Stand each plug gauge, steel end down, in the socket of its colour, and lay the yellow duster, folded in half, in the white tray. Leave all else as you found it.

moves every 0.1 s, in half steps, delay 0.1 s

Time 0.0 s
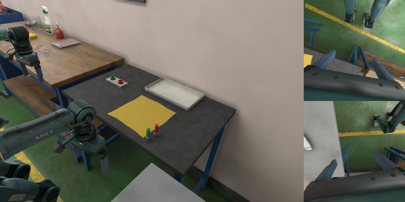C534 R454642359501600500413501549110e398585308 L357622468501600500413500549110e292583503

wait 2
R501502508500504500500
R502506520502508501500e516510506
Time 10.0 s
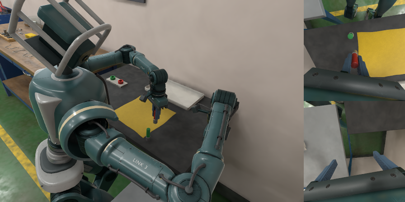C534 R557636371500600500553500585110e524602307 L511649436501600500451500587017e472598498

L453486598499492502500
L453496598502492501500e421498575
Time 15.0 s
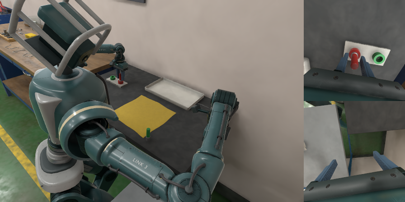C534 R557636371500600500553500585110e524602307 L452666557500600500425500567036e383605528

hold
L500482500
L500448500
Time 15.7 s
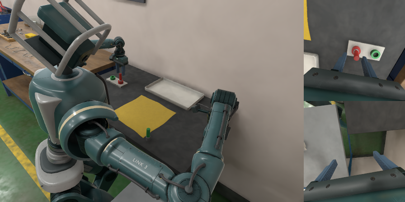C534 R557636371500600500553500585110e524602307 L454653553500600500425500566046e382604528

Re499500502 L538498400499496502500e521492506
L541504396499496502500e528494507
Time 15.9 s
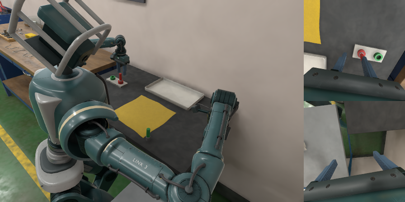C534 R557636371500600500553500585110e524602307 L457650544500600500424500565046e384604528

Re499502502 L539502395500496500500e535494511
L539504395500496500500e542496509
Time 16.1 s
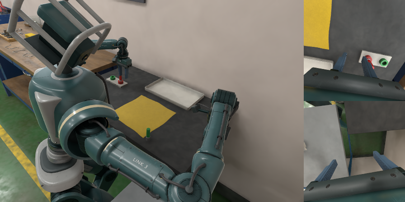C534 R557636371500600500553500585110e524602307 L461651533500600501423500564046e387603529

L539502395498496499500
L540502398497496500500
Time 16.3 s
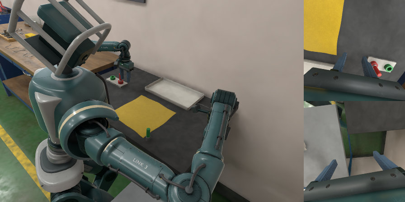C534 R557636371500600500553500585110e524602307 L466651522500600501422499563046e391602530

L541502396499496502500
L539504395500496500500
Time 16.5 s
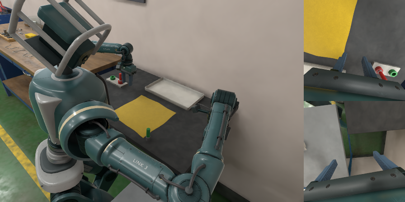C534 R557636371500600500553500585110e524602307 L470651511500600500421500562046e398602531

L539504395498496499500
L540502398498496499500e597490492
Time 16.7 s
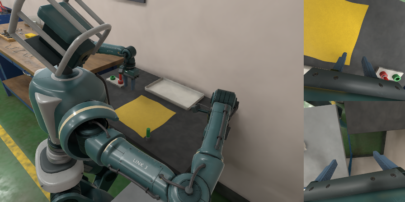C534 R557636371500600500553500585110e524602307 L475652497500600501420499560046e412602532

L540502398500496500500e601486487
L541502396500496500500
